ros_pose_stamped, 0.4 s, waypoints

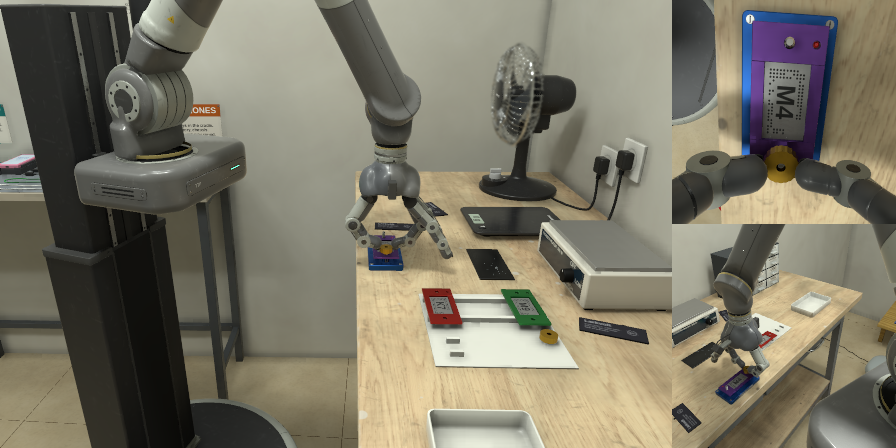R 476 127 43, 0 0 -100, 94 34 0, 18, tips 0 -24 158, 30 110 168, 0 18 160, -30 110 168. Camera 705 -758 459, -33 87 -38, 94 35 -1
pose: {position: {x: 0.4757, y: 0.1267, z: 0.0425}, orientation: {x: -0.575, y: -0.818, z: -0.001, w: 0.000}}
gripper: {position: 0.0180}
thumb: {thumb_x: 0.0000, thumb_y: -0.0235, thumb_z: 0.1581}
index: {index_x: 0.0303, index_y: 0.1103, index_z: 0.1676}
middle: {middle_x: 0.0000, middle_y: 0.0178, middle_z: 0.1600}
ring: {ring_x: -0.0303, ring_y: 0.1104, ring_z: 0.1675}

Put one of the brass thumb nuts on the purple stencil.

pose: {position: {x: 0.4755, y: 0.1239, z: 0.0405}, orientation: {x: -0.873, y: -0.488, z: -0.001, w: 0.000}}
gripper: {position: 0.0032}
thumb: {thumb_x: 0.0000, thumb_y: -0.0211, thumb_z: 0.1573}
index: {index_x: 0.0303, index_y: 0.1099, index_z: 0.1679}
middle: {middle_x: 0.0000, middle_y: 0.0142, middle_z: 0.1593}
ring: {ring_x: -0.0303, ring_y: 0.1101, ring_z: 0.1678}
